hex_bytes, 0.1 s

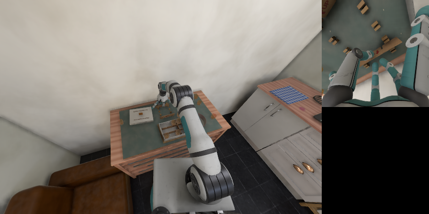R 15 839 733, -2 100 7, -26 -7 96, 22, tips 0 -19 147, 111 -36 131, 11 15 147, -11 16 147, -112 -36 130. Base. Camera 899, 0 77 64, 100 0 0

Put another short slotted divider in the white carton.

800800826800800800EA18008178018008008007EE7E98018117E1802800800800800800800
